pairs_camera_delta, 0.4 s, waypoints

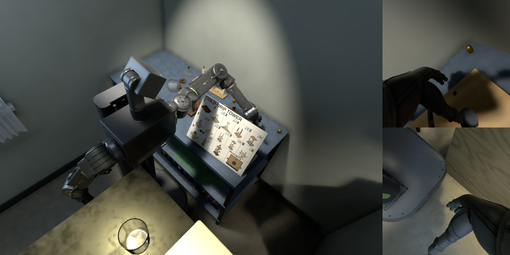R -529 559 1463, -41 9 91, 52 84 15, 81, tips 13 -10 103, 18 89 104, 3 90 105, -11 90 102, -24 88 86. L 409 -18 1464, -4 62 78, -72 53 -46, 73, tips 12 4 105, 20 -82 105, 5 -82 106, -8 -34 55, -18 -33 50. Base. Camera 1952, 4 -63 -78

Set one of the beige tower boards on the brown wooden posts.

R: thumb thumb_x=+0 thumb_y=+0 thumb_z=+0 ring ring_x=+0 ring_y=+0 ring_z=+0 | L: position x=+0 y=+23 z=+28 rotation rx=+0.0 ry=-0.4 rz=-0.2 thumb thumb_x=+0 thumb_y=+0 thumb_z=+0 index index_x=+0 index_y=+0 index_z=+0 middle middle_x=+0 middle_y=+0 middle_z=+0 little little_x=+0 little_y=+0 little_z=+0 | base forward=+0 left=+0 turn_left=+0.0
